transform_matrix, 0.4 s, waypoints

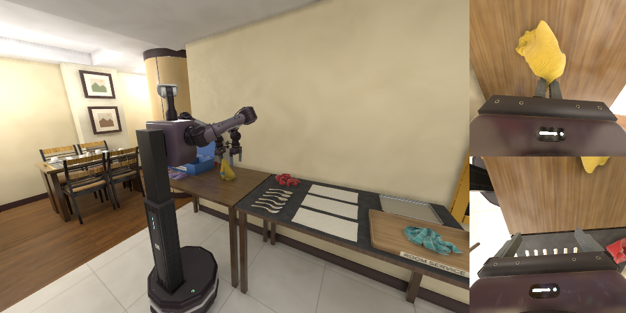R 449 -213 242, 0 1 -100, 100 1 0, 110. L 554 20 190, 12 1 -99, -99 -1 -12, 6. Base. Camera -664 -966 656, 80 55 -26, 56 -83 -3
right matrix: -0.011 1.000 0.000 0.449 1.000 0.011 0.006 -0.213 0.006 0.000 -1.000 0.242; gripper: 0.110
left matrix: 0.008 -0.992 0.125 0.554 -1.000 -0.007 0.006 0.020 -0.005 -0.125 -0.992 0.190; gripper: 0.006
base: 0.000 0.000 0.000

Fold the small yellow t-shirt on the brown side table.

right matrix: -0.011 1.000 0.000 0.449 1.000 0.011 0.006 -0.212 0.006 0.000 -1.000 0.242
left matrix: 0.008 -0.999 0.048 0.501 -1.000 -0.007 0.007 0.018 -0.006 -0.048 -0.999 0.143
